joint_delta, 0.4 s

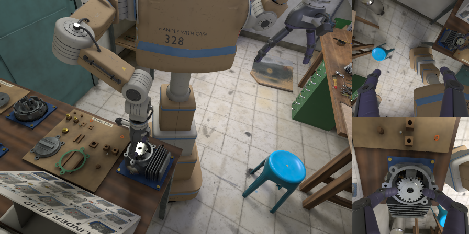R joints 94 20 -116 95 -65 1 10, 385 -191 96, 0 0 -100, -90 43 0, 49, tips 0 -33 133, 0 32 134. L joints 164 11 -140 93 -64 69 -115, 345 221 485, 0 0 -100, 0 -100 0, 126, tips 0 75 146, 0 -74 147. Torso joints 635. Base. Camera 841 -165 790, -66 14 -74, 9 99 10

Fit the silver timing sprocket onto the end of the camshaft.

R490494495489504495494485t500507497i500489496
